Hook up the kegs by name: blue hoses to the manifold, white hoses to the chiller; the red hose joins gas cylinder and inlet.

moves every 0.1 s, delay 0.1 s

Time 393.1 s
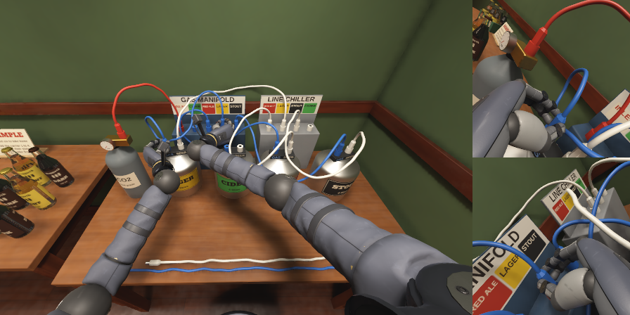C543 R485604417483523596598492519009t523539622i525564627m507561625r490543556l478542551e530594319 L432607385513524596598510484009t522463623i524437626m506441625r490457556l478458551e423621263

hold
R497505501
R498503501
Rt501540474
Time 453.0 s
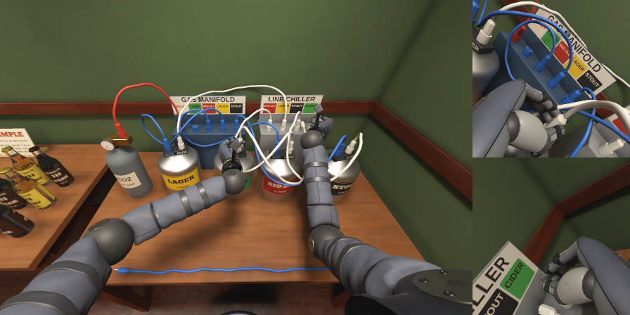C543 R585599419490525596599498511000t515543624i524552626m506551625r490541560l479541555e562622298 L504606385555521581583495445011t520465624i524439626m507440625r490457556l478458551e434597289

Lt497486495i499507497m499505497r500501504l500501503e500505497
Lt495505500i501496499m499496500r500503507l501502507
L500501500t495507500i501495499m499495500r500502507
Lt494508500i500496499m499495500r500501505
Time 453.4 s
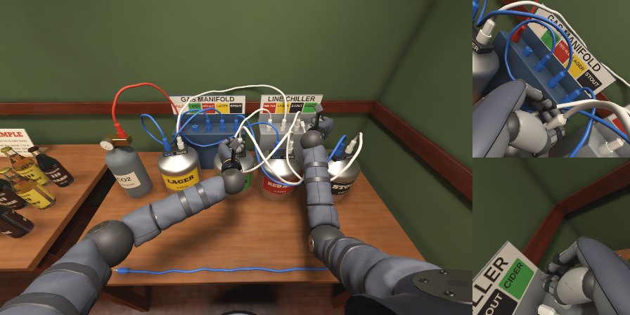C543 R585599419490525596599498511000t515543624i524552626m506551625r490541560l479541555e562622298 L504606385555521581583495445016t518468624i524437625m507437625r490459562l479461556e433598288

Lt497505500l500500502
Lt500501500m499499500r500500502
Lr500500501l500500501
hold
Rt501503499 L500496500504500500500e501506496
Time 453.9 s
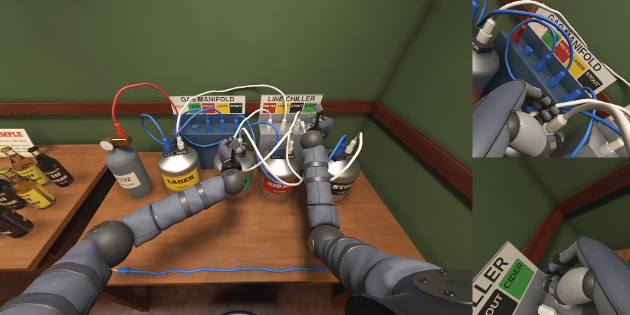C543 R585599419490525596599498511000t515543624i524552626m506551625r490541560l479541555e562622298 L504606385555521581583494445024t515473624i524434625m506434625r490460566l479461559e433599288

L499492499508500501500e503512492
L499494499507500501500e502510493
L500497499
hold
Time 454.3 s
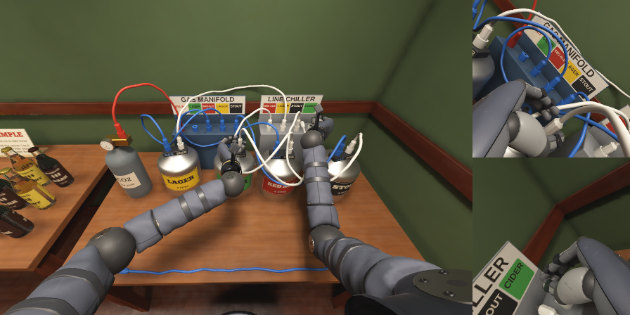C543 R585599419490525596599498511000t515543623i524552626m506551625r490541560l479541555e562622298 L503604385555516582583500444024t515473624i524434625m506434625r490460566l479461559e434602286

hold
hold
hold
hold
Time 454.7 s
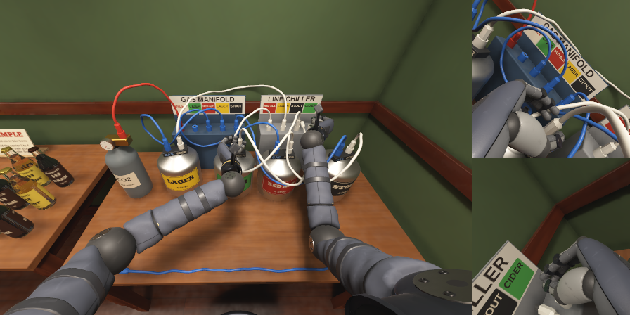C543 R585599419490525596599498511000t515543623i524552626m506551625r490541560l479541555e562622297 L504604385555515582583500444024t515473624i524434625m506434625r490460566l479461559e434602286

hold
hold
Lt500496500i500503500m500504500
hold
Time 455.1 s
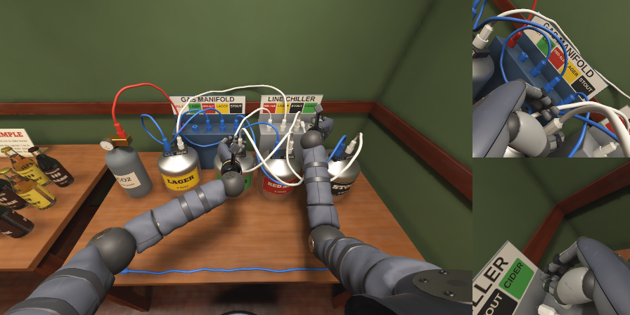C543 R585599419490525596599498511000t515543623i524552626m506551625r490541560l479541555e562622297 L504604385555515582583500444024t515473624i524434625m506434625r490460566l479461559e434602286

Lt500496500i500503500m500505500
Lt500497500i500503500m500505500
Lt500502500i500503500m500505500
Li500503501m500499500
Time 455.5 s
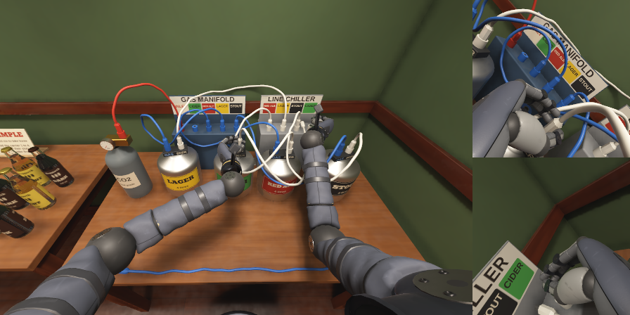C543 R585599419490525596599498511000t515543623i524552626m506551625r490541560l479541555e562622298 L504604385555515582583500444016t515469624i524438625m506439626r490460566l479461559e434602286

Li500503500
Li500505500
Li500505500
Lt501494499i499502499m500503499
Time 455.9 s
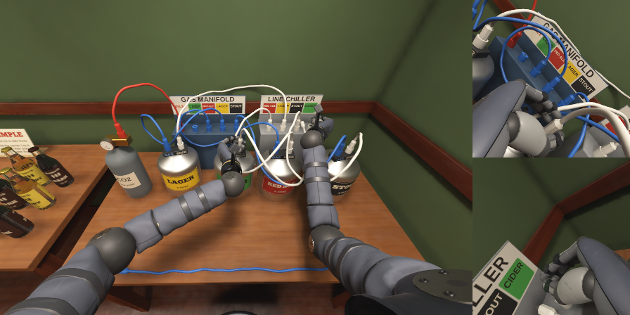C543 R585599419490525596599498511000t515543623i524552626m506551625r490541560l479541555e562622297 L504604385555515582583500444017t515472624i524441625m506438625r490460566l479461559e434602286

Lt501485496i499506497m500508497r500500497l500500498
Rt500503500 L500501499t502483495i499507497m500508497l501500497
Rt501503499 Lt502483495m500507497r500500497
Rt501503499 Lt502480494i498509497m499509497r500500497l501499497
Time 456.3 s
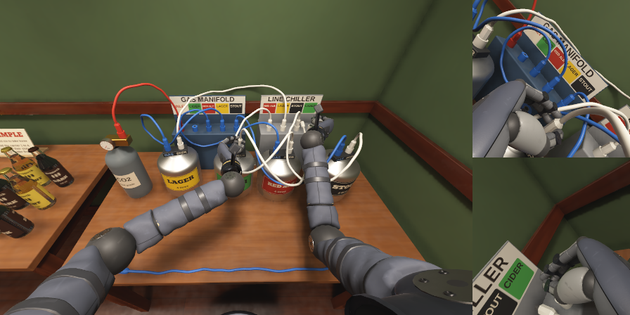C543 R585599419490525596599498511000t515543624i524552626m506551625r490541560l479541555e562622298 L504604385555515582583500444013t515469624i524442625m506440625r490460563l479461557e434602286

L500500500t502477492i497511496m499510496r500500497
L500500501i497512496m499511495r500500497l500500498
L501501502t503476491i497514495m500512494r500500497l500500498
Ll500500498
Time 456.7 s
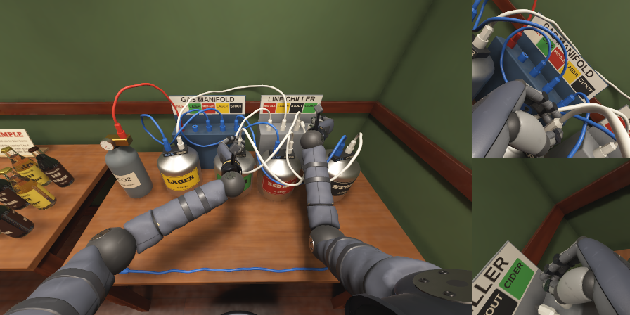C543 R585599419490525596599498511000t515544624i524552626m506551625r490541560l479541555e562622298 L504604385555515582583500444012t515468624i524442626m506441625r490460560l479460554e434602286

Lt503472489i497515494m499514494r500499498l500499498
Lt503469487i497517493m499515493l500499498
Rt500503499 Lt504467485i497518492m499516492r500499499
Rt501503499 L501501501499500500500t505461480i496522490m499520490r499499499l500499499
Rt500503499 L501501501498500501500t506454473i494526488m498524487
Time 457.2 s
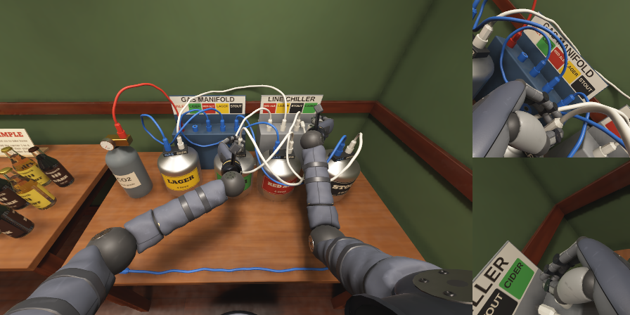C543 R585599419490525596599498511000t515544624i524552626m506551625r490541560l479541555e562622298 L504604385555515582583500444011t516467624i525442625m507441625r490459557l478459551e435602286

Rt501503499 L502502501497500502500t507453471i494526487m498524486r500499499
L503505501t507453471i494527487m500525486r500498499e501496503
L503508501i493527486e500496503
L503510501t507452470i493528486m498526485e500496502
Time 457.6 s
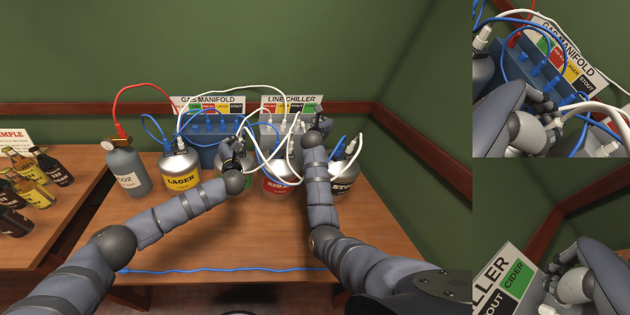C543 R585599419490525596599498511000t515544624i524552626m506551625r490541560l479541555e562622298 L504604386555518582583500445010t516466624i525442626m506441625r490457556l478458551e435601287

L504513501e501498501
L504514501e502500500
Rt500503499 L505515500
hold
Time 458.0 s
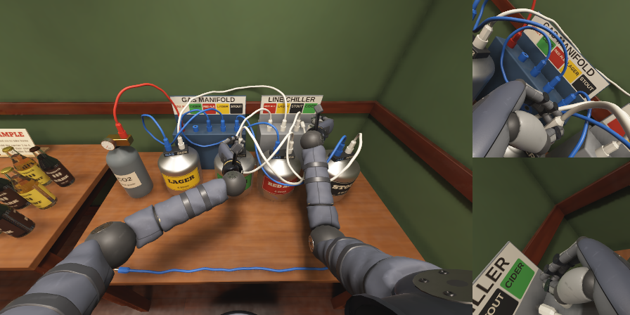C543 R586599420490525596599498511000t515544624i524552626m506551625r490541560l479541555e562622298 L504605386554517582583501445010t518465624i525440627m506440626r490457556l478458551e435599289

hold
hold
L505512500499501502500
L505511500501501503500
L505513500
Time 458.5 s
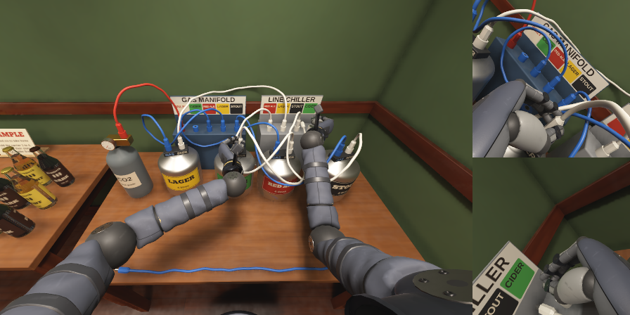C542 R586599420490525596599498511000t515544624i524552626m506551625r490541560l479541555e562622298 L504605386554517582583502445010t518465624i525440627m507440626r490457556l478458551e435599289

L506515500
L506518501i492531484m498528484
L506520501
L506521501
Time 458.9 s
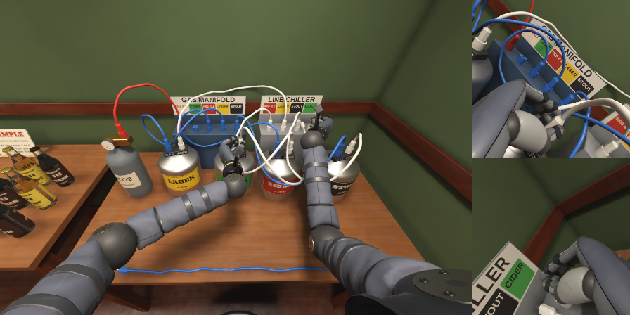C542 R586599420490525596599498511000t515544624i524552626m506551625r490541560l479541555e562622299 L505605386554515583583505445010t519464624i526440627m507440626r490457556l478458551e436600289

L505518502
L505518502
hold
hold
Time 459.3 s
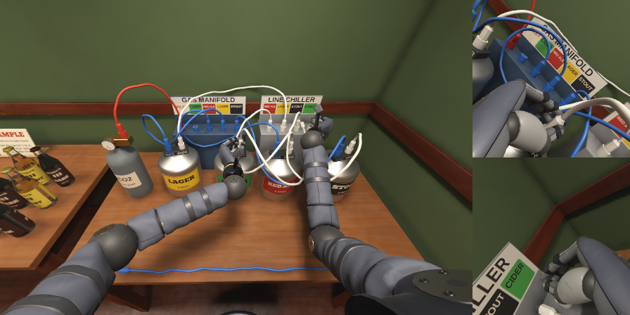C542 R586599420490525596599498511000t515544624i524552626m506551625r490541560l479541555e562622299 L505606386554515583583506445010t519464624i527440627m507440626r490457556l478458551e436601288

hold
L503509501
L501501500
L501497500e498504497
L501496500e501505497
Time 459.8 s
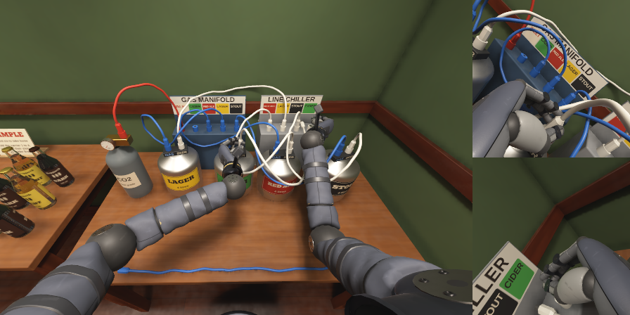C543 R585599419490525596599498511000t515544624i524552626m506551625r490541560l479541555e562622298 L504606385554516583583505445010t518465624i526440627m506440626r490457556l478458551e434600287

L501496500e502503498
hold
hold
hold
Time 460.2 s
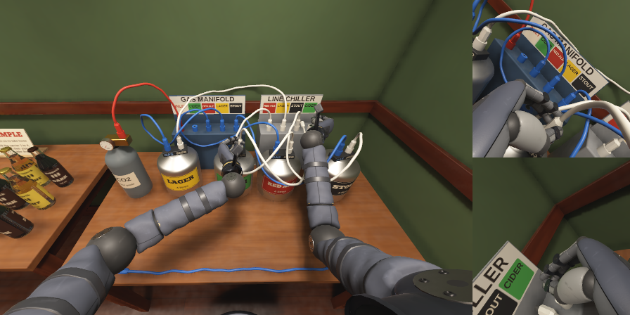C543 R585599419490525596599498511000t515544624i524552626m506551625r490541560l479541555e562622297 L504605385554518582583504444010t516465624i525441626m506440626r490457556l478458551e435602286

R499496498499499499500t500501500i500499499m500500499r500500501 L501499500
R499493498498497498500t500495501i500505500m501506500r500500502l501499502 L501501500
R500490498496494496500t500487501i501512500m501512500r500499505l501498503 L500502500
R500491498494490493500t500485500i501513500m500513500r500499505l500499504
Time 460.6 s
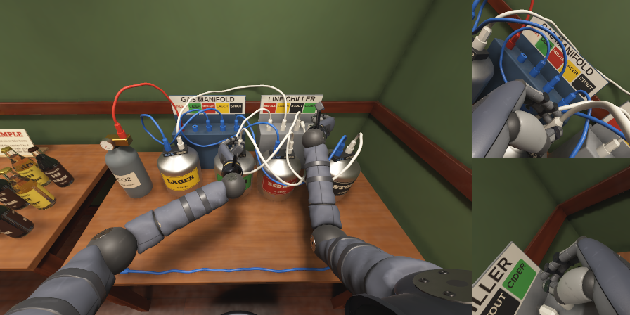C543 R585597419488528595599496514000t515541624i524554625m506555625r490541562l479540556e563622298 L504605385554517582583504444010t516465624i525441626m506440626r490457556l478458551e435602286

R500490498493488491500i500509500r500499503l500499502
R500489498492487491500t500495500l500500502
R499488499492487490500
R499489499492487490500
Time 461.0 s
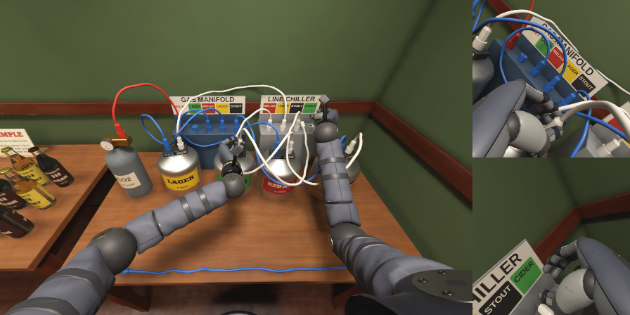C543 R584593418476540588594486532023t515528624i524565625m506566625r490540566l479539559e574619298 L504605385554517582583504444010t516465624i526441626m506440626r490457556l478458551e435602286

R499489498493487490500
R500489497494487489500
R499490497494487489500
R499489497494486489500e531479500
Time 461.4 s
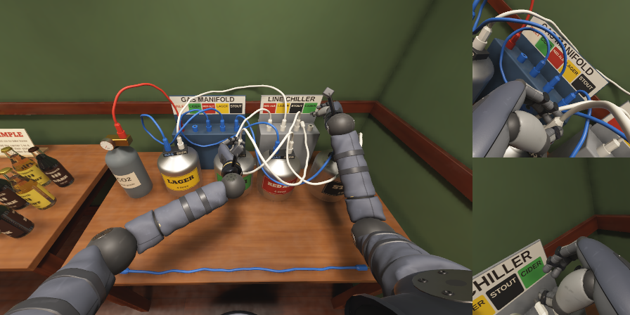C543 R584589417468552579584477549023t515528624i524565625m506566625r490540566l479539560e587613298 L504605385554517582583504444010t517465624i526441626m506440626r490457556l478458551e435602286

R499489497495486489500e530478499
R500489497496487489500e526479499
R499489496496487489500
R499490495496486489500
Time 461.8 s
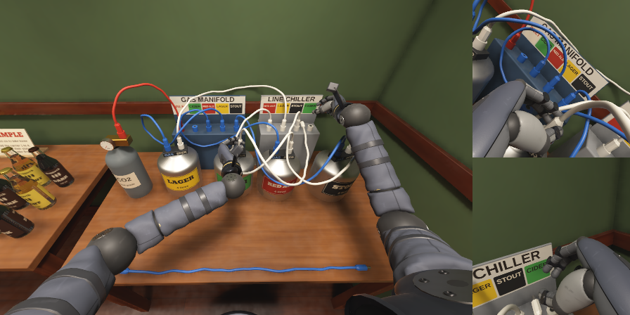C543 R583585415463565566565467568023t515528624i524565625m506566625r490540566l479539560e600604298 L504605385554517582583504444010t517465624i526441626m506440626r490457556l478458551e435602286

R499492494496486489500
R500494493497487489500
R500496492498487488500
R500497491498486488500
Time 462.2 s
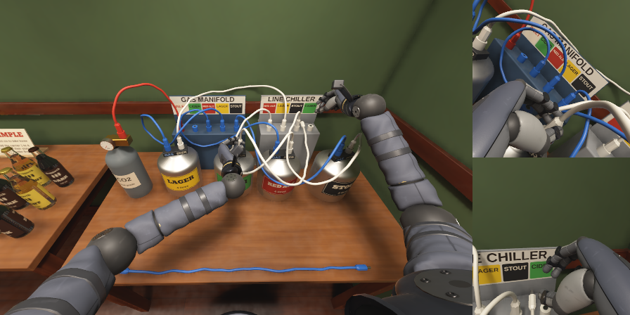C543 R583582411463575555543461581023t515528624i524565625m506566625r490540566l479539560e608596297 L504605385554517582583504444010t517465624i526441626m506440626r490457556l478458551e435602286

R500499491498486489500
R500501491498486489500
R500503491499486489500
R500503492500486489500
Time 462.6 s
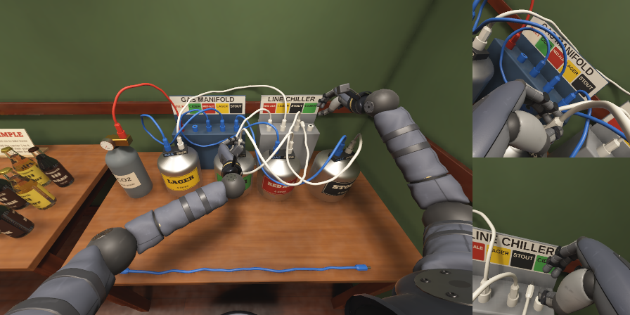C543 R583582407466582545518458589023t515528624i524565625m506566625r490540566l479539560e615589294 L504605385554517582583504444010t517465624i526441626m506440626r490457556l478458551e435602286

R500504492500487488500
R500505492500487488500
R499506493500486489500
R499507493500486489500
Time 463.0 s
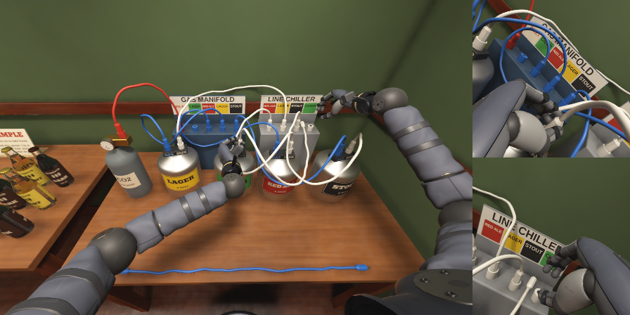C543 R583584403473588539492457590023t515528624i524565625m506566625r490540566l479539560e619585292 L504605385554517582583504444010t517465624i526441626m506440626r490457556l478458551e435602286

R499506493500486489500
R498506494501486489500
R497507495501486489500
R497508495501485489500
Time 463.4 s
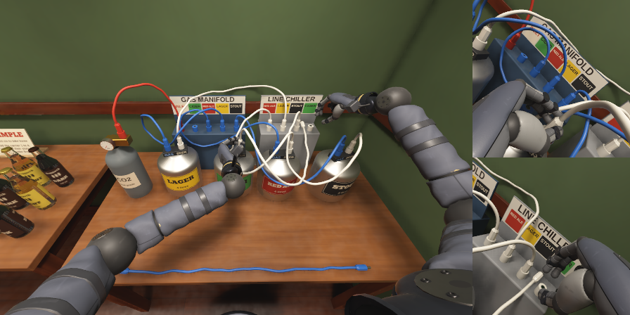C543 R582586400479591536469459586023t515528624i524565625m506566625r490540566l479539560e620582292 L504605385554517582583504444010t517465624i526441626m506440626r490457556l478458551e435602286

R497508495501485489500
R496508496502486489500
R495507497502486489500
R494508498501486489500
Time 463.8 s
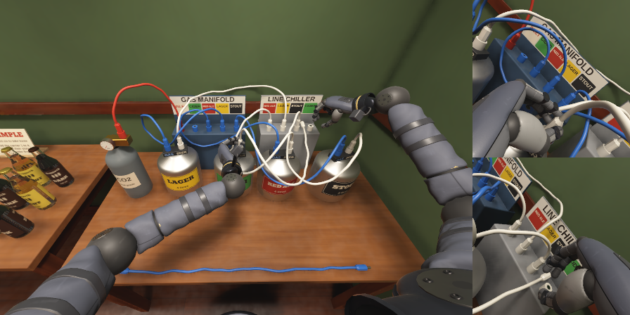C543 R581590398488593534442466574023t515528624i524565625m506566625r490540566l479539560e619582293 L504605385554517582583504444010t517465624i526441626m506440626r490457556l478458551e435602286

R494508499502486489500
R494508499502485490500
R494507499502485490500
R493507500502486489500
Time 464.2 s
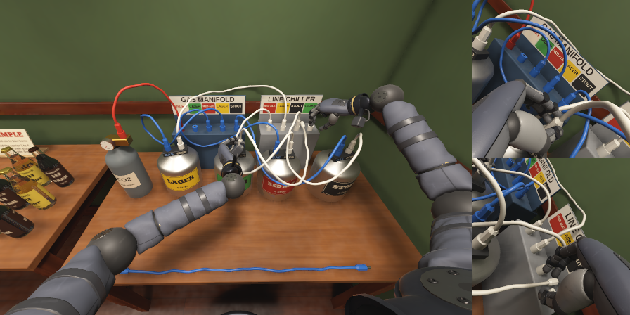C543 R579594397495594535422475558023t515528624i524565625m506566625r490540566l479539560e617582297 L504605385554517582583504444010t517465624i526441626m506440626r490457556l478458551e435602286

R494507501502486489500
R494507501502486490500
R493507501502486490500
R493507501502486490500
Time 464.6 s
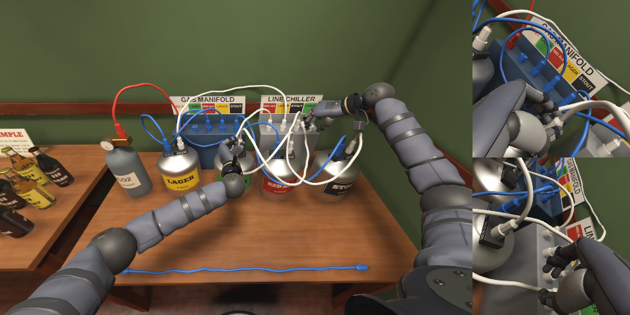C543 R576597398503593538409487539023t515528624i524565625m506566625r490540566l479539560e613582301 L504605385554517582583504444010t517465624i526441626m506440626r490457556l478458551e435602286

R494506501502487491500
R496504501501490492500
R497503500501493495500
R498502500501496497500
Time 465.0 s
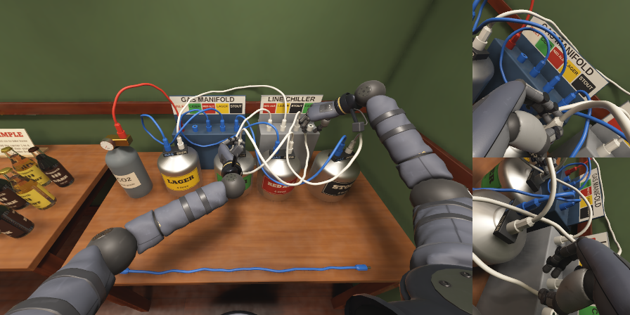C543 R574599398507591541403497523023t515528624i524565625m506566625r490540566l479539560e610582304 L504605385554517582583504444010t517465624i526441626m506440626r490457556l478458551e435602286

hold
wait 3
R500500500
R500500499
hold
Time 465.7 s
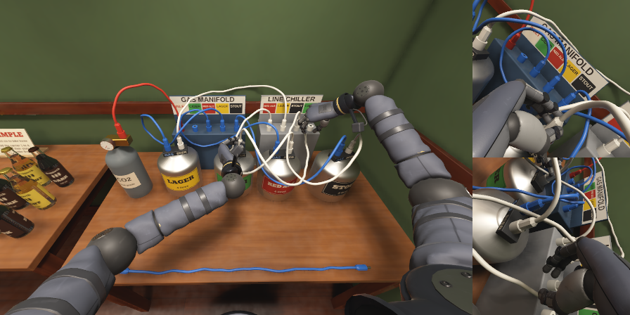C543 R574599398508591542402500520023t515528624i524565625m506566625r490540566l479539560e610582305 L504605385554517582583504444010t517465624i526441626m506440626r490457556l478458551e435602286

hold
hold
R500504503
R502509506
R503515509
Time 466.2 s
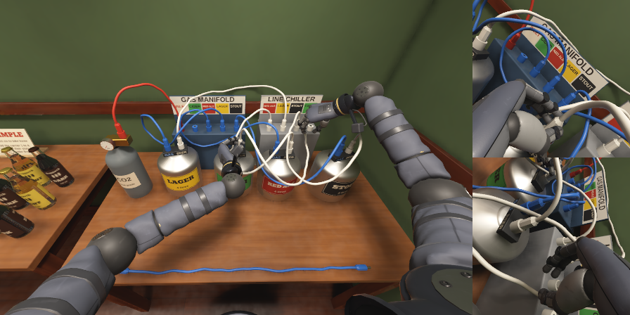C543 R574600399508591542402500520023t515528624i524565625m506566625r490540566l479539560e610582305 L504605385554517582583504444010t517465624i526441626m506440626r490457556l478458551e435602286

R504519511
R504521511
R503519510
R502514508
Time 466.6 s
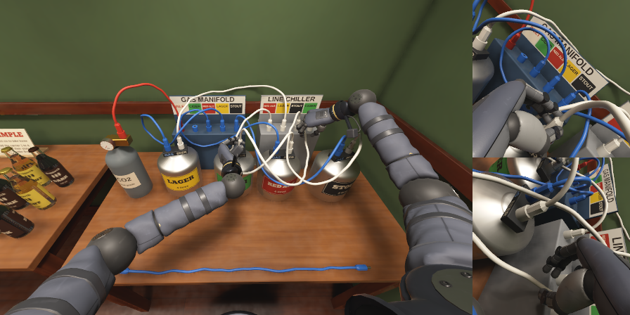C543 R576609403508591541402500520023t515528624i524565625m506566625r490540566l479539560e607584307 L504605385554517582583504444010t517465624i526441626m506440626r490457556l478458551e435602286

R501508505
R500504502
R500501500
hold
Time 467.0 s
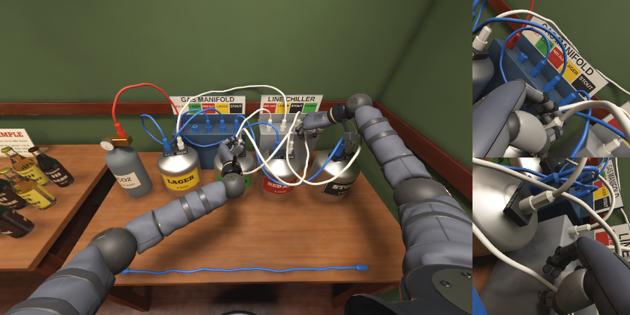C543 R576612405508591542402500520023t515528624i524565625m506566625r490540566l479539560e605585308 L504605385554517582583504444010t517465624i526441626m506440626r490457556l478458551e435602286

hold
Rt500505500i500495500m500496500
Rt500506500
Ri500494500m500495500
Rt500505500i500494500m500495500
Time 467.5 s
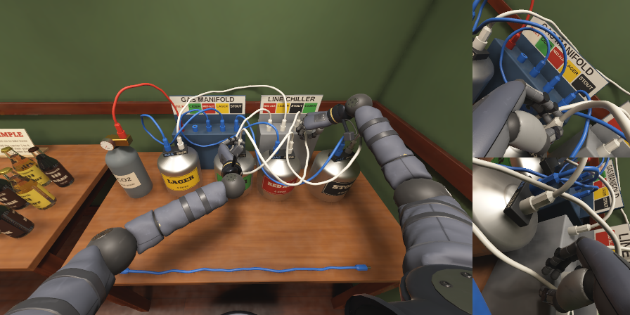C543 R576612405508591542402500520015t515532625i524561626m506563625r490540566l479539560e605585308 L504605385554517582583504444010t517465624i526441626m506440626r490457556l478458551e435602286

Rt500505500i500494500m500495500
Rt500505500i500494500m500495500
Rt500505500i500494500m500495500
Rt500505500i499494499m500495500
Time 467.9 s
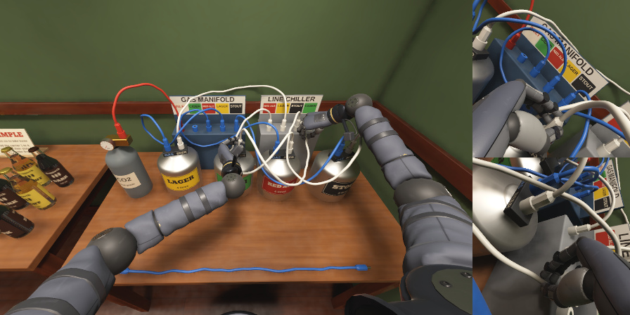C543 R576612405508591542402500520003t515538625i524554626m506556625r490540566l479539560e605585308 L504605385554517582583504444010t517465624i526441626m506440626r490457556l478458551e435602286

Rt500506500i499493498m500495500
Rt500508499m500495500
Rt500508499m500495500
Rt500506498i499498500m500498499
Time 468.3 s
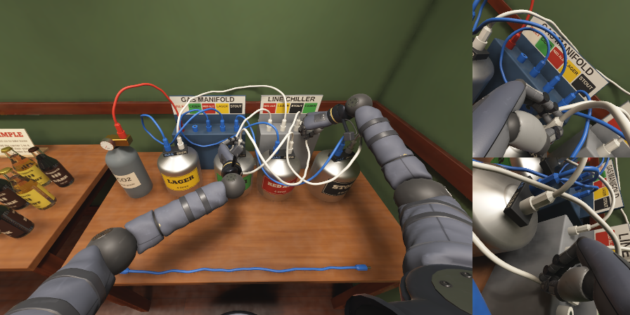C543 R576612405508591542402500520000t515542625i524549625m506551626r490540566l479539560e605585308 L504605385554517582583504444010t517465624i526441626m506440626r490457556l478458551e435602286

Rt501512495i498495498m500495496r500501498l500500498
Rt502522492i496489496m499490495r500500497
Rt502523491i496489495m499489494r500500497l501500497
Rr500500497
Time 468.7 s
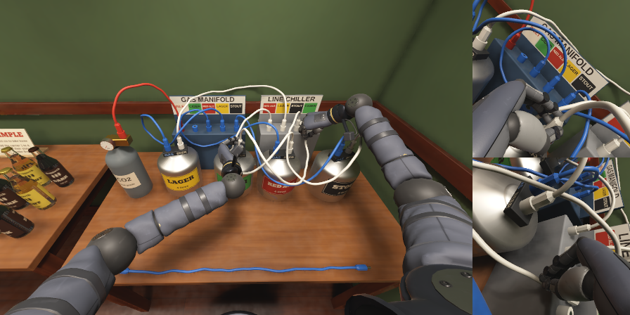C543 R576612405508591542402500520000t515545625i524549625m506550626r490540564l479539558e605585308 L504605385554517582583504444010t517465624i526441626m506440626r490457556l478458551e435602286

Rr500500497l501501497
Rr500500497
Rr500500497l500500498
Rr500501497l500500498
Rl500500498
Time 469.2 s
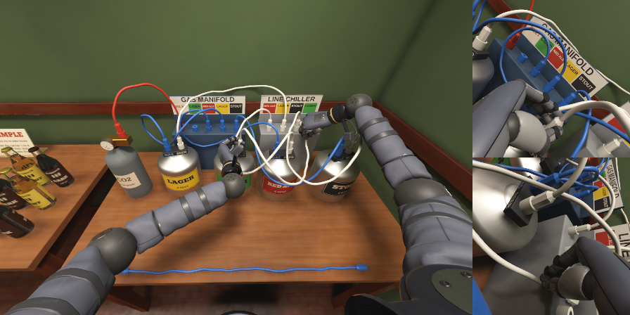C543 R576612405508591542402500520000t515544625i523550625m508550625r490540559l479540554e605585308 L504605385554517582583504444010t517465624i526441626m506440626r490457556l478458551e435602286

Rr500501498l500501498
hold
Rr499501499l500501499
Rr499501499l500501499
Rr499501499
Rr500502499
hold
Rr500501500
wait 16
Rt502522491m497490495
Rt501513495i499495498m498495497r500499502l500499501
